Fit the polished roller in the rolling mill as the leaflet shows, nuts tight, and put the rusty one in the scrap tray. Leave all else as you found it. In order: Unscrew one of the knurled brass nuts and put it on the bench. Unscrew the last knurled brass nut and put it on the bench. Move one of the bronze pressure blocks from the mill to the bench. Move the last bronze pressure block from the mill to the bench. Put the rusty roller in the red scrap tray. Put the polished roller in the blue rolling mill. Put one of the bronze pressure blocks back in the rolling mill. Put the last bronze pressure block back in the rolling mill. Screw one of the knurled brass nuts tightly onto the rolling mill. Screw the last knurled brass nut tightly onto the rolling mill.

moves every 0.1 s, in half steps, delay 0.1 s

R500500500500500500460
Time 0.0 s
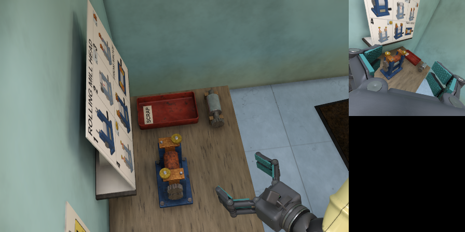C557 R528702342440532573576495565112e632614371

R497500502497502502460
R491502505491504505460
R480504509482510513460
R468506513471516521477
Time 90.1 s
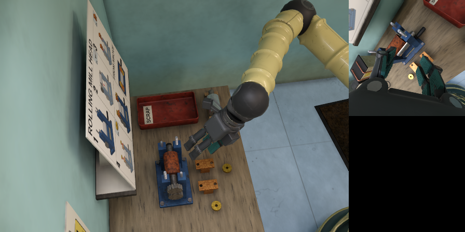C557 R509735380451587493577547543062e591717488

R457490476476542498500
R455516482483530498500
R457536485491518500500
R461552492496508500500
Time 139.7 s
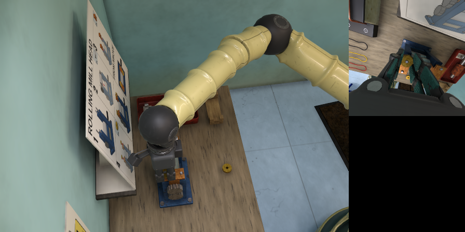C557 R484733362500600499494501600025e562698451

R502502499500602500500
R502502499500602500500
R502502499500602500500e504492500
R502502499499602498500
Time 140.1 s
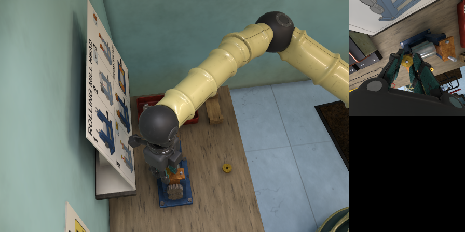C557 R484733362500600499565501576025e563695451

R502502499499602498500
R502502499502600499500e503490498
R502502499502600499500
R502502499501602497500
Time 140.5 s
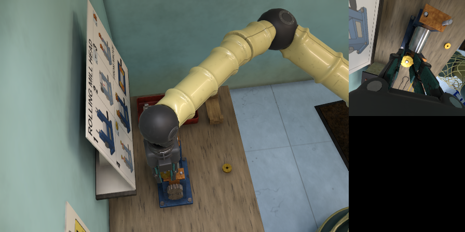C557 R484733362500600499600500510025e564693451

R502502499501602497500e503488498
R502502499502602499500
R502502499500602500500e506486499
R502502499499600498500
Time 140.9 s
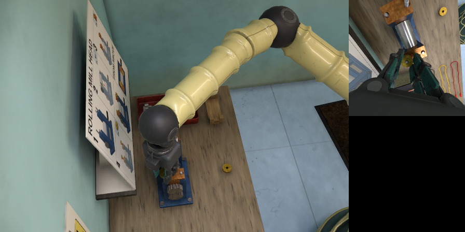C557 R484734362500600499578500438025e565690450

R502502499501600497500e504488495
R502502499501602497500
R502502499499600498500e505486497
R502502499500600500500
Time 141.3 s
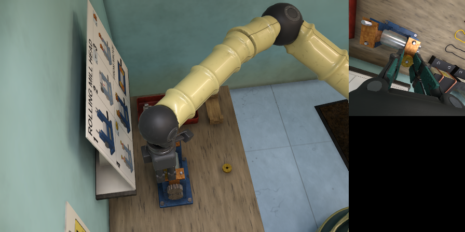C557 R484734362500600499512499401025e567686449

R502502499502600499500e507484496
R502502499502600499500
R502502499499602498500e507482496
R502502499499602498500
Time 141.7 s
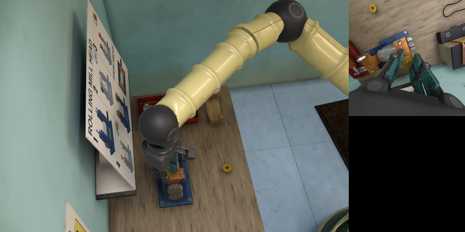C557 R484734361500600499440499420025e568682448

R502502499502602499500e507480492
R502502499502604499500
R502502499501606497500e509478491
R502502499501602497500
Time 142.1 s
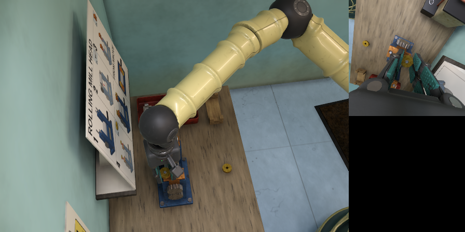C557 R484734361500600499401500485025e570678447

R502502499502564499500
R502502499500524500500
hold
hold
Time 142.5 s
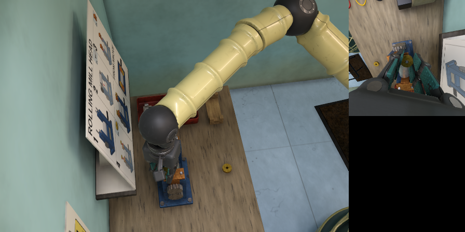C557 R484734361500600499406500535025e572674445

R502498499500500500500
hold
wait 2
R502500499500496500514
R502502499500484500512
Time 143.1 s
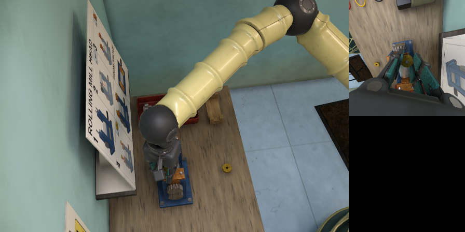C557 R484734361500600499406500535025e572674445

R500502500500450500500
R500500500500416500500e489524509
R502498499500400500500
R500498500500398500500e490526510
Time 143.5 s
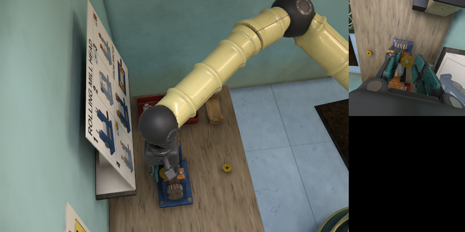C557 R484734362500600499401500490037e570676446

R501498497500398500500
R502500499500398500500e491524508
R502500499500396500500
R502500499498396501500e492522507
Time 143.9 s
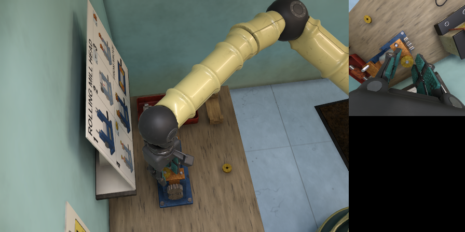C557 R484734362501600499437500423037e568681448

R502498499498398501500
R500498500501398502500e491520505
R499498498501398502500
R501502497500398500500e492518502
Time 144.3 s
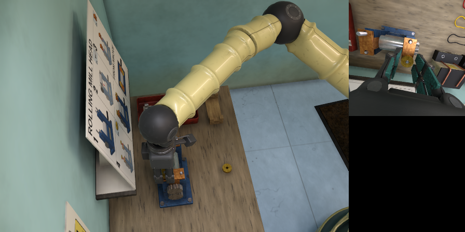C557 R484734362500600499510499401037e567686449

R502498499500398500500
R502498499500398500500e495516503
R502498499500398500500
R500500500500396500500e493520504
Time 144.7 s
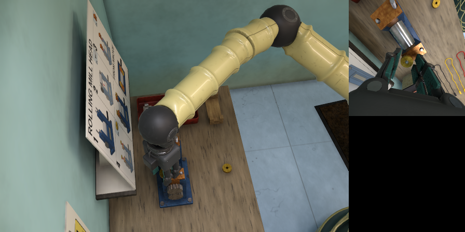C557 R484734362501600499577499437037e565689450

R502500499498396501500
R501500497498398501500
R501498497501398502500e494514501
R501498497501398502500
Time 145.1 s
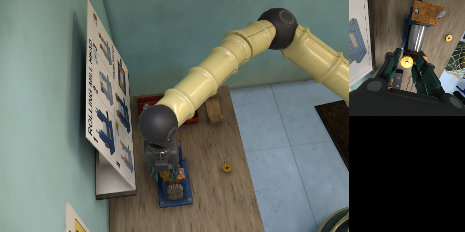C557 R484734362500600499599500510037e564692450

R500500500500398500500
R502500499500398500500e497514502
R502498499500398500500
R500498500500396500500e497514502
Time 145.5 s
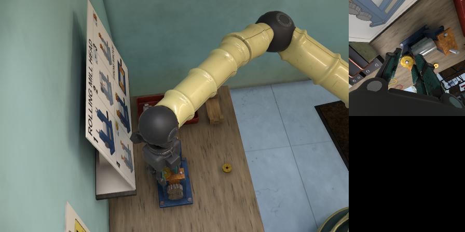C557 R484734361500600499563500577037e563695451

R502498499498396501500
R502500499500398500500
R502498499500400500479e496512500
R501498497500426500500
